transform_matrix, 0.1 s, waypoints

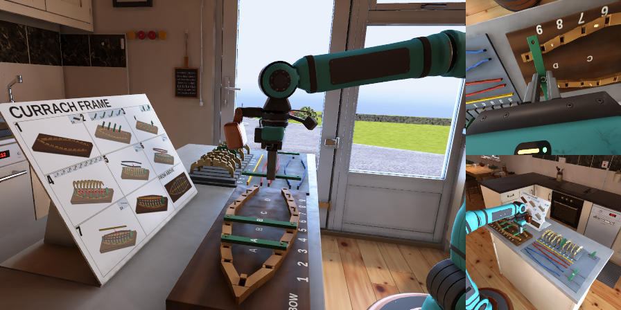R 592 80 88, 0 -1 -100, 5 100 -1, 14. Camera 573 828 309, 15 -96 -23, -99 -16 3
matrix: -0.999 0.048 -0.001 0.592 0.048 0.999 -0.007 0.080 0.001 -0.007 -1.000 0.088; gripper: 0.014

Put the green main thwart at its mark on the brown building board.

matrix: -0.999 0.045 -0.005 0.596 0.045 0.999 0.004 0.145 0.005 0.004 -1.000 0.082; gripper: 0.000
